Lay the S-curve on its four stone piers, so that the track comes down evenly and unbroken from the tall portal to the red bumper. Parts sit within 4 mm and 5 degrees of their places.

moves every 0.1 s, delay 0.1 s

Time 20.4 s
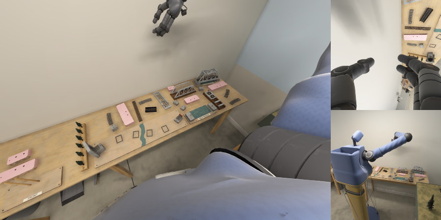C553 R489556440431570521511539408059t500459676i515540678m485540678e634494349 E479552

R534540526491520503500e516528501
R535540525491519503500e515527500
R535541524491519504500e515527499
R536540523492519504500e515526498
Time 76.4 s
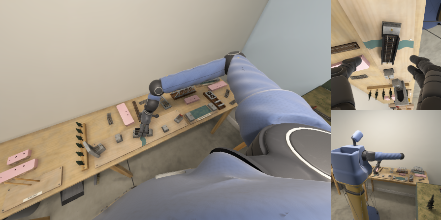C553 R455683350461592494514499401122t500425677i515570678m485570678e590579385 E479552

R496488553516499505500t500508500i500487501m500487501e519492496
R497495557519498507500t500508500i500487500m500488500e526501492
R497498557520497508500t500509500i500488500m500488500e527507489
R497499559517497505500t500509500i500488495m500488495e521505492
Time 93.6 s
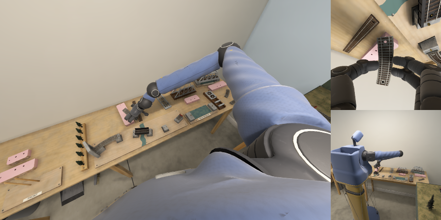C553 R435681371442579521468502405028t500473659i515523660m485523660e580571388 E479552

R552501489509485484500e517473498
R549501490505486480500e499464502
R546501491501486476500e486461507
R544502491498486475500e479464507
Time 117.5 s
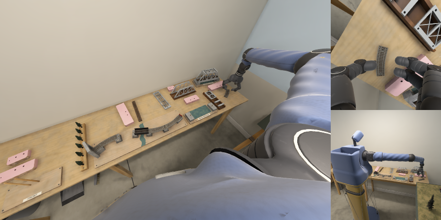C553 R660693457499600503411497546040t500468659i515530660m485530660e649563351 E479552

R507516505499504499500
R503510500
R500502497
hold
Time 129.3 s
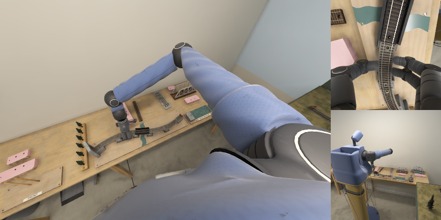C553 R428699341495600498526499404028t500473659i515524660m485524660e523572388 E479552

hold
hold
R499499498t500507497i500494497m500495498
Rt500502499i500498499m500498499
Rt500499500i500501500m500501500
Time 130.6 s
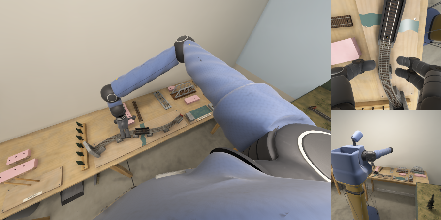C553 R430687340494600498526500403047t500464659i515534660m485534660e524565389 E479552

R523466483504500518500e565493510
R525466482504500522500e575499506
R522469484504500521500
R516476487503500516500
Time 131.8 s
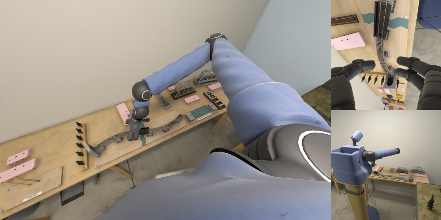C553 R443666331457590506522518404047t500464659i515534660m485534660e562563392 E479552

R499499498
hold
hold
R500499498
hold
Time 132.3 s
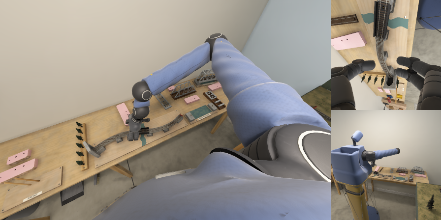C553 R443667331457590506522517404047t500464659i515534660m485534660e562563392 E479552

hold
hold
hold
hold
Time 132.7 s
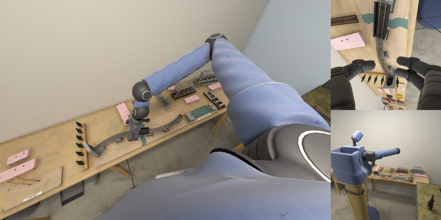C553 R443667331457590506522517404047t500464659i515534660m485534660e562563392 E479552

hold
hold
hold
hold
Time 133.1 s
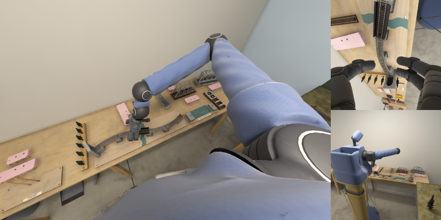C553 R443667331457590506522517404047t500464659i515534660m485534660e562563392 E479552

done
